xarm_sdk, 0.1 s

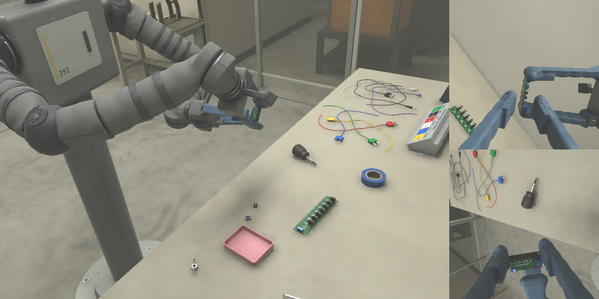R 655 55 1038, 3 67 -74, 5 -74 -67, 40. L 619 60 1019, 98 -9 17, -19 -67 72, 22. Camera 1027 -682 1490, -46 70 -55, 87 49 -9
right.set_servo_cartesian([654.7, 55.2, 1037.7, -137.7, -3.3, 0.6])
right.set_gripper_position(277)
left.set_servo_cartesian([619.4, 60.5, 1019.1, 76.8, -42.6, 93.5])
left.set_gripper_position(152)

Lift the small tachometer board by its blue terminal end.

right.set_gripper_position(236)
left.set_servo_cartesian([631.2, 58.4, 1021.1, 76.8, -42.6, 93.5])
